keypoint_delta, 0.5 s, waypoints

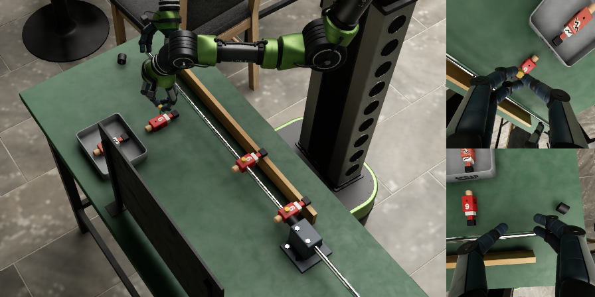R -196 1415 1320, -41 87 -28, -57 0 82, 42, tips 0 -30 145, 12 29 147, -12 29 147. L -159 1399 1125, -2 100 -4, -96 0 29, 0, tips 0 9 144, 12 -12 146, -12 -1 144. Base. Camera 1530, 1 82 57, 100 -1 0

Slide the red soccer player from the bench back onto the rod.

R541539360501498498499499497t500500500i500500500m500500500 L605498407488495459488495459t500493497i500510496m500501500 B500500500
